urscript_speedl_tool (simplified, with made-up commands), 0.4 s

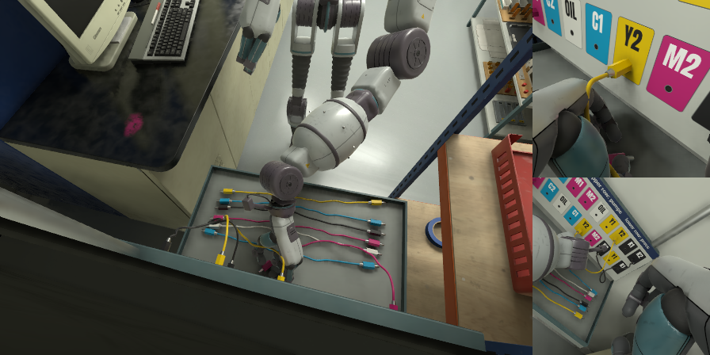R -62 404 510, -31 95 1, -24 -7 -97, 17, tips 24 32 133, 26 84 135, 8 54 92. L -53 725 108, -51 79 -35, -67 -11 74, 9, tips 24 -37 133, 26 -79 135, 9 -54 93. Base. Camera 1539, -7 88 46, 100 7 0

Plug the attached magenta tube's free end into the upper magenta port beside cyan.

right: speedl(in_tool([0.000, 0.000, 0.000, 0.00, 0.00, 0.00]), a=5)
right: rq_move(218)
right: set_thumb([0.000, 0.000, 0.000])
right: set_index([0.000, 0.000, 0.000])
right: set_middle([0.000, 0.000, 0.000])
left: speedl(in_tool([-0.045, 0.017, -0.053, -0.09, 0.44, 0.33]), a=5)
left: rq_move(245)
left: set_thumb([0.001, -0.005, -0.003])
left: set_index([0.001, 0.008, -0.004])
left: set_middle([0.000, 0.001, -0.002])
set_base([0.000, 0.000, 0.000])
